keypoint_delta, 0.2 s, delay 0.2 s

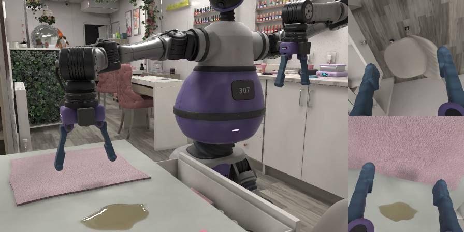R -195 225 647, 1 100 0, 89 -1 46, 100. L 372 83 964, 0 100 0, 89 0 46, 100. Camera 1072, 0 19 98, 100 0 0

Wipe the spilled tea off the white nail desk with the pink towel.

R499504499496499500496503501 L500500500
